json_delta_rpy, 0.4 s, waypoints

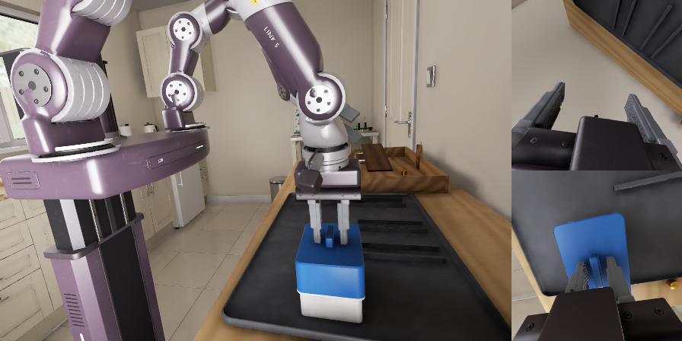R 467 -119 114, 1 12 -99, 100 -4 1, 31. L 525 147 261, 70 -50 -51, 13 80 -59, 94. Base. Camera 477 -554 330, -27 94 -22, 96 26 -10

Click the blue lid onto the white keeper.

{"right": {"position": {"x": -1.0, "y": -0.6, "z": 2.0}, "rotation": {"roll": 0.2, "pitch": 0.0, "yaw": -0.2}, "grip": 0.43}, "left": {"position": {"x": -0.4, "y": -0.4, "z": 0.0}}, "base": {"forward": -0.2, "left": -0.2, "turn_left": 0.0}}
